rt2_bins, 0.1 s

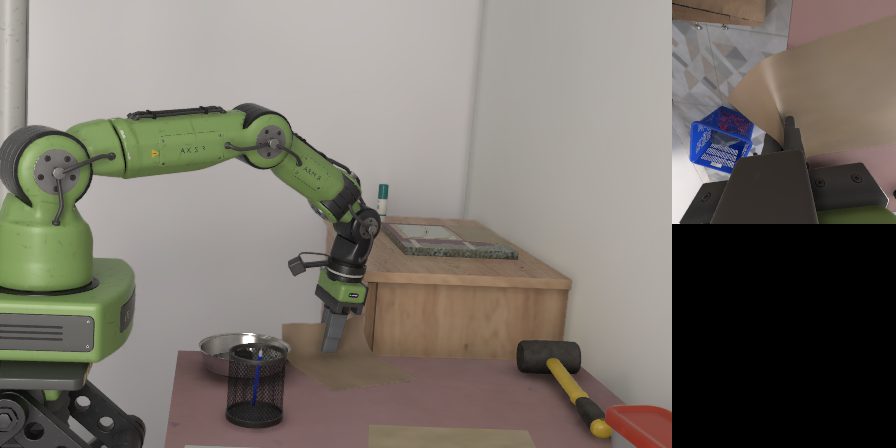R 459 270 22, -15 5 -99, 30 -95 -9, 6. Camera 247 -1250 493, 14 98 -17, 99 -13 7

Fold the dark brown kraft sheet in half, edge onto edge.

0 129 125 138 141 131 128 236
